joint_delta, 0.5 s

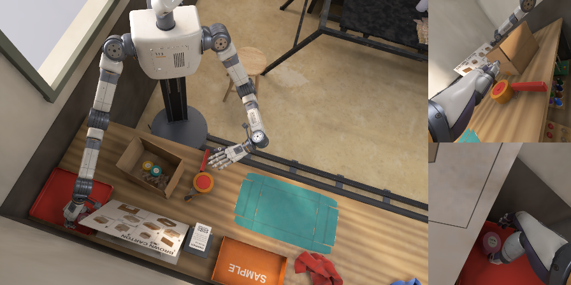R joints 38 27 -4 49 -4 -53 45, 680 -541 857, 10 -6 -99, 65 -75 11, 72, tips 15 3 124, 24 90 126, 7 90 125, -10 40 66, -21 40 59. L joints 17 28 -7 86 88 -80 -72, 523 191 918, 10 -41 -91, -21 88 -42, 30, tips 56 -104 74, 27 -144 97, 5 -153 102, -18 -145 97, -40 -123 85. Torso joints 793. Base. Camera 940 -23 2241, -36 13 -92, 19 98 6

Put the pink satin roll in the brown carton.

R519484491410473574524501t500500500i500500500m500500500r500500500l500500499 L500500500499500500500501t500500500i500501501m500499500r500500500l500501501 B500500500
